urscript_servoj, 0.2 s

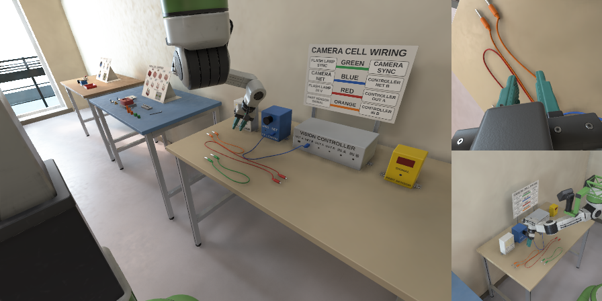R joints -69 83 112 88 -60 -86 -78, 731 312 102, -12 48 -87, 76 -52 -39, 28. Torso joints 556. Base. Camera -10 -462 595, 55 66 -51, 73 -68 -8
servoj([-1.2102, 1.4534, 1.9563, 1.5309, -1.0473, -1.5061, -1.3624])
rq_move(179)
set_torso([0.556])
set_base([0.000, 0.000, 0.0000])

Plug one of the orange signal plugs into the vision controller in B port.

servoj([-1.2979, 1.4270, 1.9248, 1.4655, -1.0317, -1.4127, -1.3748])
